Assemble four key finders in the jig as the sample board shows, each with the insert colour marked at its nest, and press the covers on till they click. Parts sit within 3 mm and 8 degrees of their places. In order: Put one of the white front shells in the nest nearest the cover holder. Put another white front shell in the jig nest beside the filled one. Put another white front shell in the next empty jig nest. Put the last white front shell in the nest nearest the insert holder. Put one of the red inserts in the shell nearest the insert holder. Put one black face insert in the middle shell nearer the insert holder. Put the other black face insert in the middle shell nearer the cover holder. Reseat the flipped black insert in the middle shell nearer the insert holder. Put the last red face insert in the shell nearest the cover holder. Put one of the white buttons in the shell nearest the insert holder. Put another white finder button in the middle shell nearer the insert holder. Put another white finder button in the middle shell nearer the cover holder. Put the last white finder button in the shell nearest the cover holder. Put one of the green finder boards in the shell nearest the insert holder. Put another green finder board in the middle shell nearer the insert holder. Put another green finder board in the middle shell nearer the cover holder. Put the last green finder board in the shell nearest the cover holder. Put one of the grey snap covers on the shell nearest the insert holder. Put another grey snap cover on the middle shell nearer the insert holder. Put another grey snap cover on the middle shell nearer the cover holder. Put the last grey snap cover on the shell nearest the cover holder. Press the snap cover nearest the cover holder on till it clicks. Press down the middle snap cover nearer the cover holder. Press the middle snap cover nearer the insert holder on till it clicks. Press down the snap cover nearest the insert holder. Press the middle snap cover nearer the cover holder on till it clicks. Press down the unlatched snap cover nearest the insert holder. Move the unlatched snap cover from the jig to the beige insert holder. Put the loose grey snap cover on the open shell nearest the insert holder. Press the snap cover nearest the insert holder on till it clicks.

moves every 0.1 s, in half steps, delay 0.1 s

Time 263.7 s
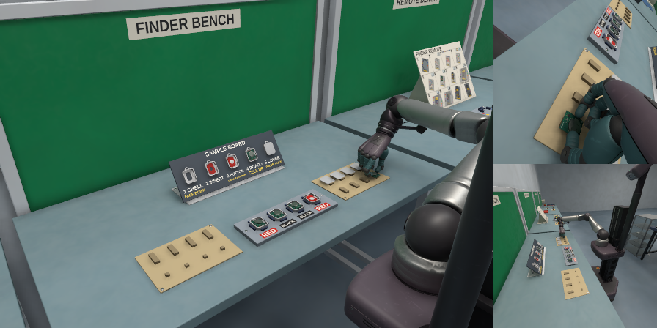C527 R601654528500600500422500437008t517530607i518564608m506543574r490540566l479539559e653595467

Rt500499500i500499500
Rt501501499i501498499m500500499r500500499l500500499
Rt501502498i501497498m500500497r500500497l501500497
R498498498t501503498
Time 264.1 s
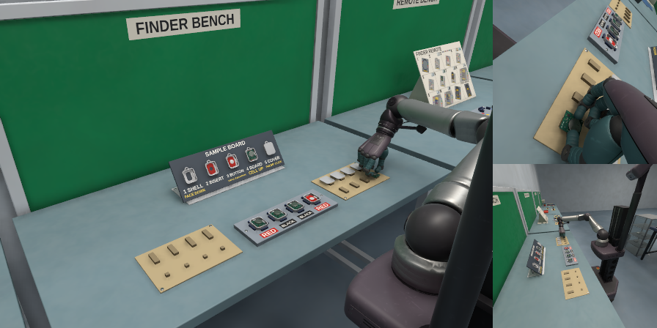C527 R601654528500600500422500437007t517531607i518562608m506543574r490540565l478539559e653595467

R499486496i500497499m500500497r500500497
R493470493t500503499m500500497r500500497l500500498
R469454477i500496499m500500497
R441444460500502500500m500500497r500501498l500501498
